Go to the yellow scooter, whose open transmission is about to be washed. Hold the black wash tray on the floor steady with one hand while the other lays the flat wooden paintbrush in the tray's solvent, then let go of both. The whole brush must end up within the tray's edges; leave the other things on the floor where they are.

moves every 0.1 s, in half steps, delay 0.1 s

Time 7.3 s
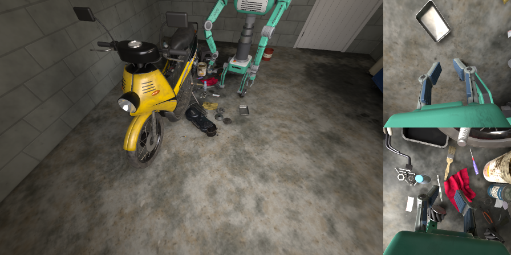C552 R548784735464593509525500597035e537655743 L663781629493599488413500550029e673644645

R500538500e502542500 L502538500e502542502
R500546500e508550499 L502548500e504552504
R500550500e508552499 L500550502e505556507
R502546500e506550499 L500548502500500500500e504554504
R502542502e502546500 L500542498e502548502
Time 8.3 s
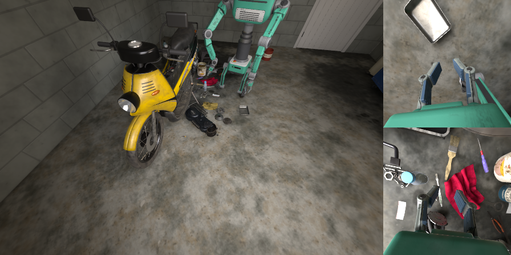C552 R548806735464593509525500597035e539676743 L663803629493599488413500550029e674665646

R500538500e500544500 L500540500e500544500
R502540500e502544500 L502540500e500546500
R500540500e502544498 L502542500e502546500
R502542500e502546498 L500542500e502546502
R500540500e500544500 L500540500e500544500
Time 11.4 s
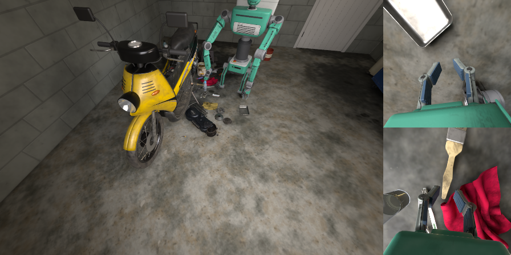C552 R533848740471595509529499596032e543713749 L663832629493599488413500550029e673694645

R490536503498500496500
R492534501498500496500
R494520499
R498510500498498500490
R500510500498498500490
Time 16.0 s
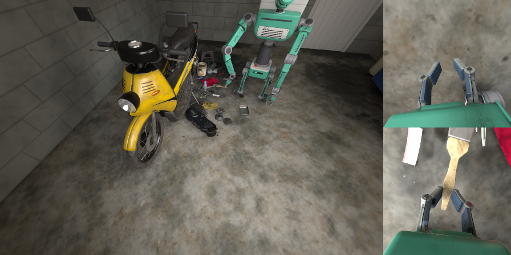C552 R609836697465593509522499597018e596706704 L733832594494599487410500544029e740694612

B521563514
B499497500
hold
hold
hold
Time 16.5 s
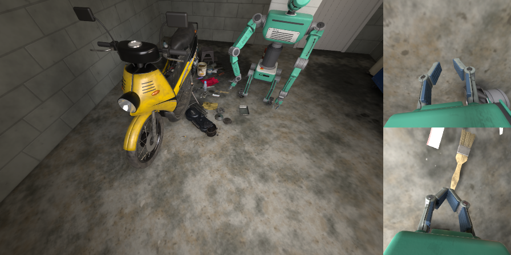C552 R619834684463593508521500598000e609706688 L745833584493599488410499543029e754694600

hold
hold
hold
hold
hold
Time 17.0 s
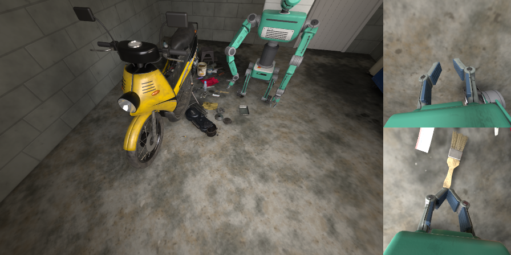C552 R616835690464593508521499598000e605706694 L741832588494599487410500543029e750694605

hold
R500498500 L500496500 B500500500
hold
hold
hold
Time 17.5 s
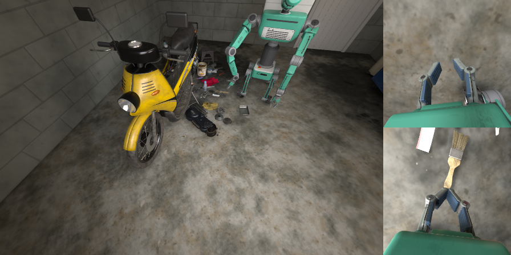C552 R616835689464593508521499598000e605706694 L741832588494599487410500543029e750694605

hold
R504518502499504494540
R506538505495508487540
R507548507496510485540
R506546505495508487540
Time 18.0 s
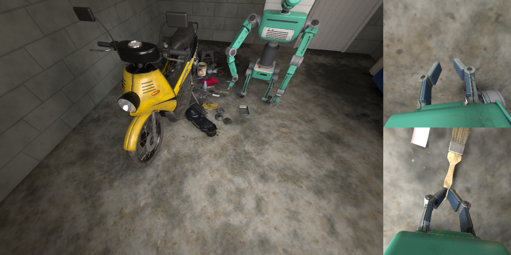C552 R617842690471595508525500597026e608710696 L741832588494599487410500543029e750694605

R506544503497506492520
R504542502498502496500
R500540500
R500536500
R500520500
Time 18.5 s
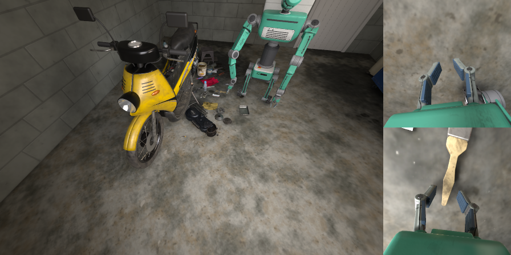C552 R618854690475597508528500596046e619718699 L741832588494599487410500543029e750694605

hold
R502504500500500500490
R502504500500500500490
R502504500498500500490
hold
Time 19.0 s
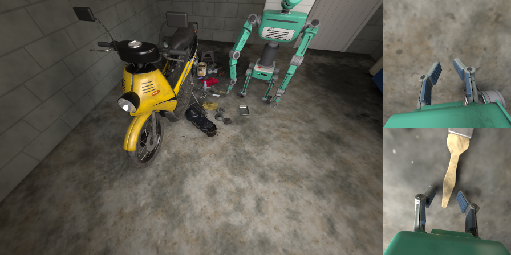C552 R617854690475596508528500596046e620719699 L741832588494599487410500543029e750694605

R502504500500500500490
R500504502500500500490
R500504502500500500490
R500504502500500500490
R500504502500500500490
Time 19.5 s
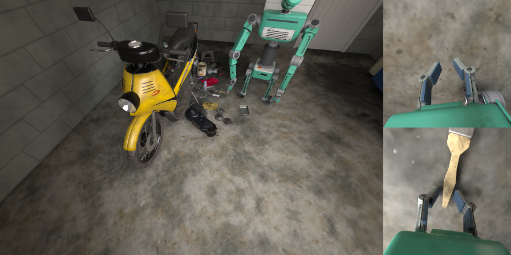C552 R618854690475597507528500596030e619718699 L741832588494599487410500543029e750694605

R502504502500500500490
R502504504500500502477
hold
hold
hold
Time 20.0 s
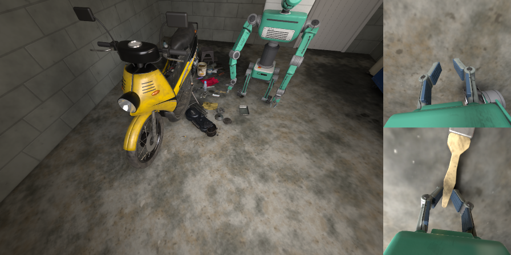C552 R618854690475597507528500596018e620719699 L741832588494599487410500543029e750694605

R500492504
R500472504
R500446502
R500428500
R500420500
R498416500e432442497
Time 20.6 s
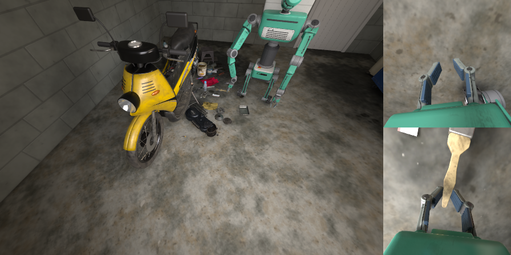C552 R618845690475597507528501596018e610712697 L741832588494599487410500543029e750694605

R498430500e447454502
R500462498
hold
R500496500
hold
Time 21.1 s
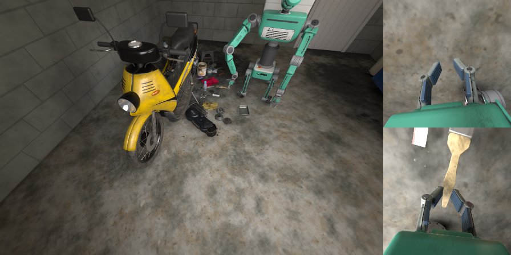C552 R618833690475597507528500596018e599703697 L741832588494599487410500543029e750694605

B501503501
B503511502
B507523505
B511536508
B514547510
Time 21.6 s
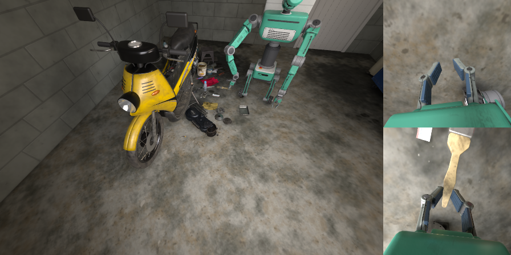C552 R622833685475597506527500596018e602702693 L747832584495599487409501542029e754694602

B516555512
B518560514
B519563515
B519564515
B519563515
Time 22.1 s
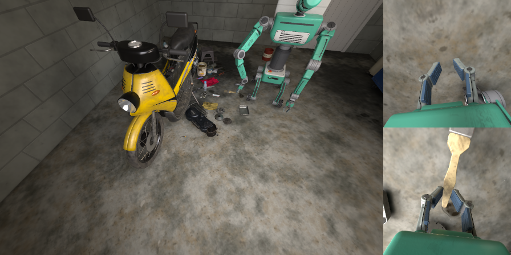C552 R649833657474597506522500598018e631702662 L779832562495599487407500537029e787694579

B518559514
B516552512
B513544510
B509533508
B506521505
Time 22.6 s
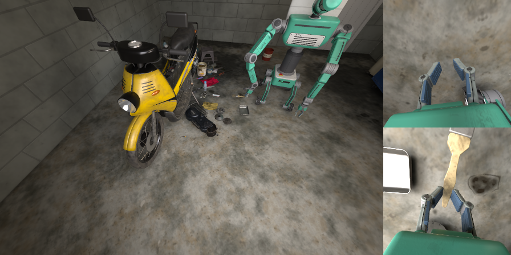C552 R670832637474596505518500598018e649702644 L803832548495599487406500534029e808694566

hold
B504501500
B510499500
L500498500 B517501499
B524502499
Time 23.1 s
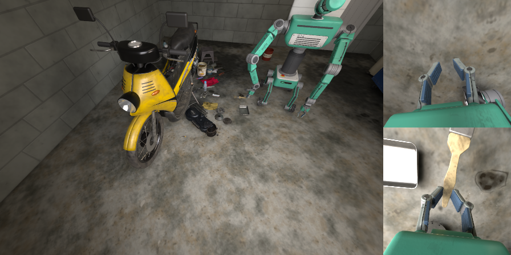C552 R671833631475597504518500598018e653703636 L805832542495599487406500533029e812694560

B531502499
B538502499
B544502499
B549502499
B555502499
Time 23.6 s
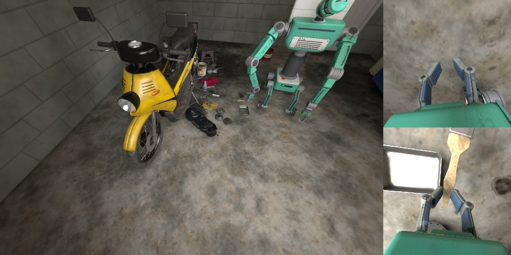C552 R666833613474597504518500598018e647702617 L799832523495599487406500534029e806694541

B560503499
B564503499
B567503498
B571503498
B574503498
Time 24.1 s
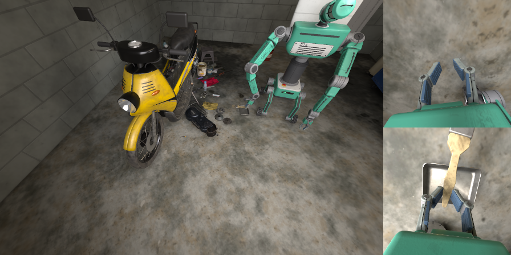C552 R657833585474597505518500598018e639702593 L790832495495599487406500534029e798694516

B575504499
B577504499
B577504498
B578503498
B577503498
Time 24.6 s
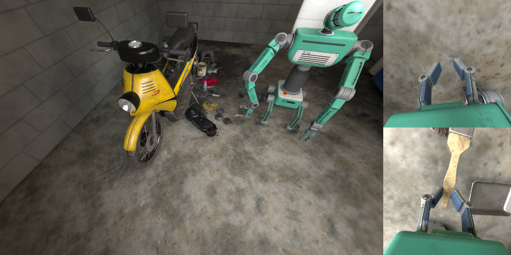C552 R644833545474597505519500598018e625702550 L776832454495599487406500535029e784694471

B576503499
B573504499
B570503498
B567503498
B564503499
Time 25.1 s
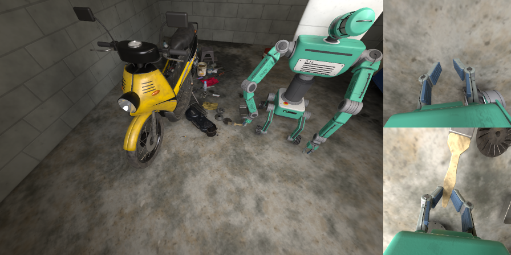C552 R634833513474597505520500598018e616702521 L765832422495599487406500535029e774694442

B560503499
B554503499
B549502499
B543502499
B537502499
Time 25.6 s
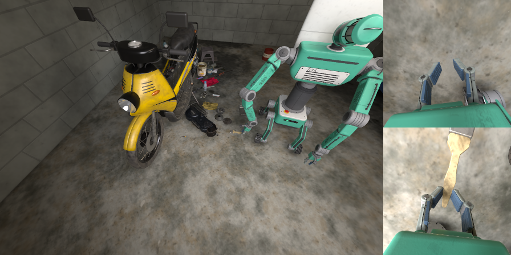C552 R624833484475597505520500598018e605702489 L755832392495599487407500536029e763694410

B530502499
B524501499
B517500500
B510500500
B505500499
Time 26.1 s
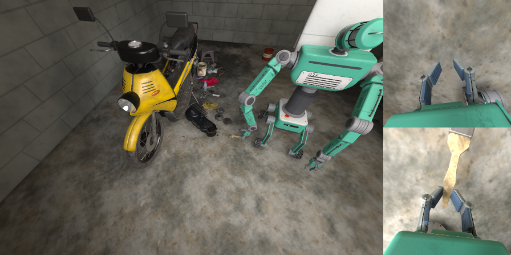C552 R620833474475597505520500598018e602702479 L752832381495599487407500536029e759694399

B506501497
B511501494
B519502491
B527502487
B535502483
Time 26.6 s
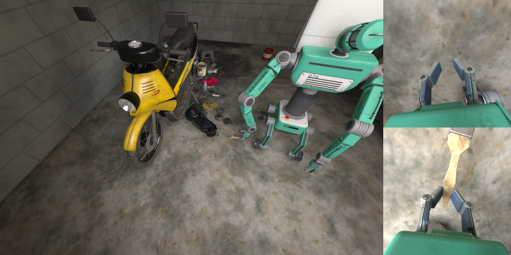C552 R618833469475597506523500597018e599702475 L747832374495599487408500538029e754694391

B542502479
B548502476
B554503473
B559503471
B564503469
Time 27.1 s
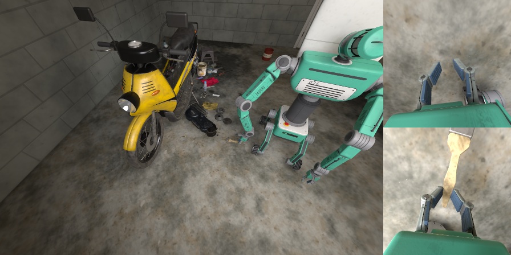C552 R609833457475597507530500595018e592702465 L730832352494599487411500545029e741694371

B568503467
B571503465
B574503464
B575504463
B577504462
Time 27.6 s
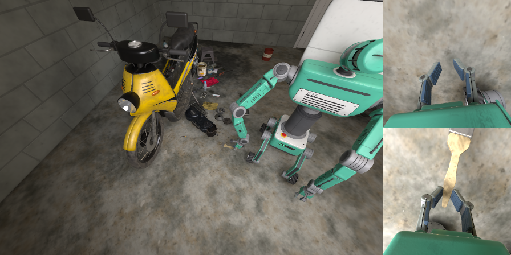C552 R593833438476597511541500591018e577702449 L700832319492599488417500556029e714694338

B577503462
B576503462
B575503463
B573503464
B570503466
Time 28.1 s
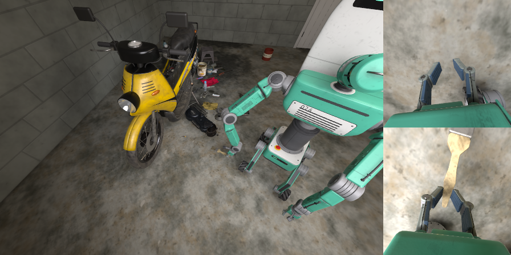C552 R573833420478597514553500585018e559702433 L663832288491599490425500566029e680694305

B566503468
B561503470
B556503472
B551503474
B546503477
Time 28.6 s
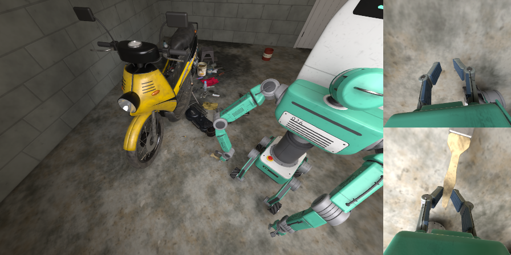C552 R554833408480597516562500578018e541702422 L630832266490599491433500574029e647694280

B539502481
B531502485
B524501488
B517501491
B509501495
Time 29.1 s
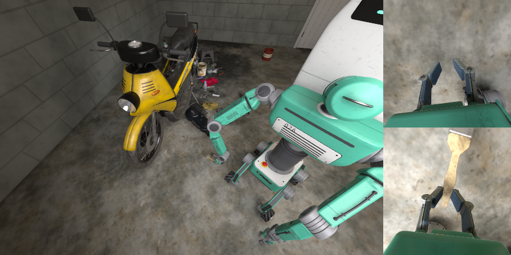C552 R544833402481597517567500574018e531702416 L611832256489599491437500578029e627694268

hold
hold
hold
hold
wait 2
Le507502489
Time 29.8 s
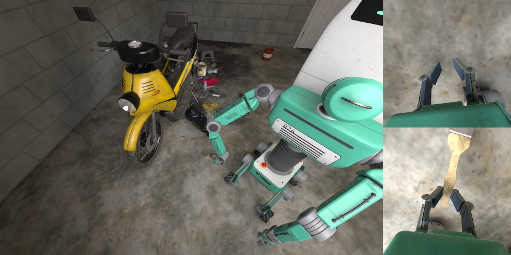C552 R543833402481597517567500574018e530702415 L610832255489599491438500578029e625694267

hold
Le512502485
hold
Le514502485
Le514504485
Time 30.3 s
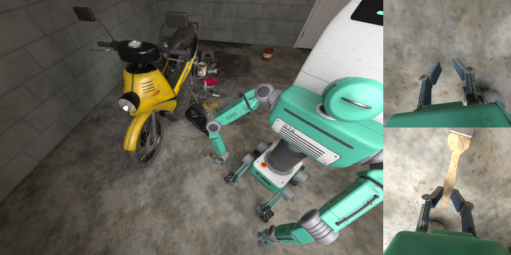C552 R543833402481597517567500574018e530702415 L610832255489599491438500578029e626694264

Le516504484
Le516504484
Le518504482
Le520506480
Le525508477
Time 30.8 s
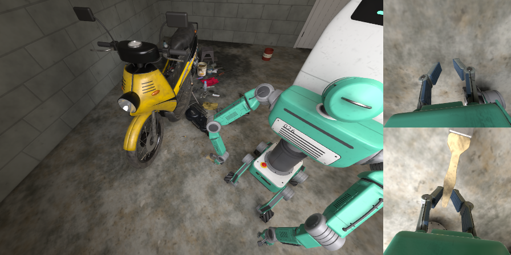C552 R544833402481597517567500574018e530702415 L609832255489599491438500578029e630695259

Le531510475
Le537512474
Le541514474
R497496494500494500500 L497498506e536516482
R484496478500480498500 L490498519e516512498
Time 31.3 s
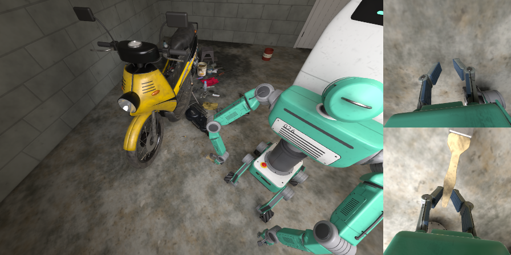C552 R543833402481597517567500574018e530702415 L610832255489599491438500578029e640698252

R472494463498468498500 L481498528500498502500
R467494456498464496500 L478498536
R468494458498464496500 L480498536
R469494456498462498500 L478498536500498502500
R468494458498462498500 L478498536
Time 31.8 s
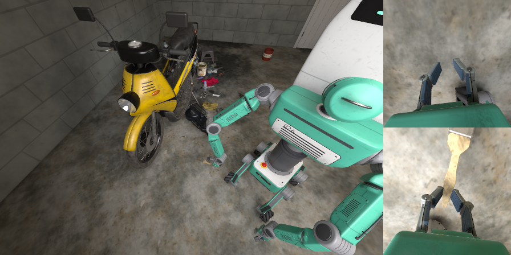C552 R537832393480597511546499589018e528700409 L605832262489599491437500578029e639699255

R468492458498462496500 L480498536498496502500
R469492456498464496500 L480496536
R475494453498464498500 L482498534
R483494450500464500500 L484500536500496502500
R496494445500462500500 L490502539500494502500
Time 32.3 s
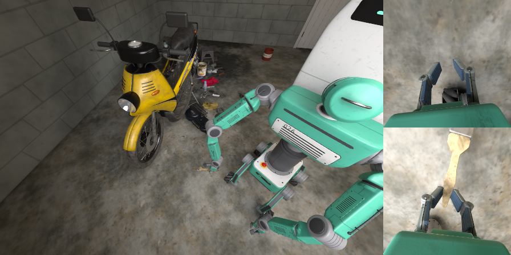C552 R529832381481598502511500599018e528696397 L599833272488599490435500576029e635702261

R500494440500462500500 L492504541498494502500
R504494440500462498500 L490504539498496502500
R504494440500462498500 L492504539498496502500
R504494440500462500500e522496450 L492502539498494504500
R506494440500464500500e523498454 L492502539
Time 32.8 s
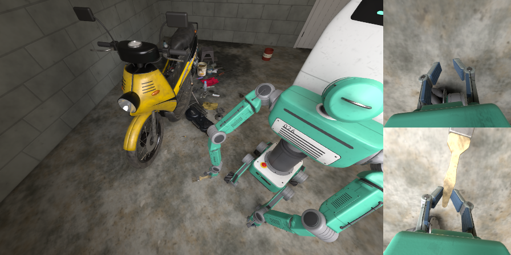C552 R529831367482598496481500598018e532695387 L597834281487598488432500573029e634704267

R514496445500464500500 L492502539498494502500
R520498450500462502500 L492504539498494502500
R527502455500462502500 L492504541
R531504459500464504500 L492502539500496504500
R534504461498464502500 L496504538500494504500e508516523
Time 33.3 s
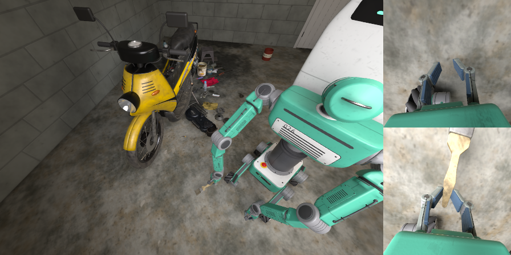C552 R534832352485598490447500585018e540696374 L594836292486598486429500570029e633708275

R534504461498462502500 L498504534500494504500
R533504459498462502500 L503506532502494504500
R532504461498462504500 L501504532501496506500
R534506465498464504500 L503504532501496506500
R539508472498462504500 L502504534502494504500
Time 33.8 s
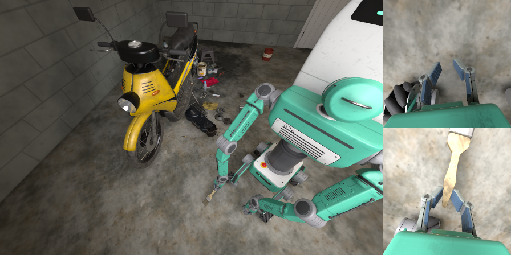C552 R541834343487598484424500565018e545698370 L594837300483598485425497567029e634711279

R542512482498462504500 L500506534502494504500
R545514491498462504500 L500506534502494504500
R547516497498464504500 L502504534501496506500
R547514495498464504500 L501504532499496506500
R547516495498464504500 L503506532500494504500
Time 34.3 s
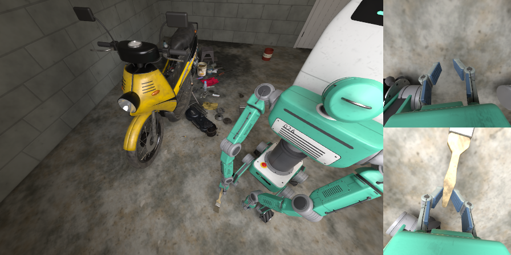C552 R553838339491597478406498533018e553703368 L594839310480597486422493563029e636715287

R541514496498468504500 L501504528502494504500
R524506501498482502500
L499498506
hold
hold
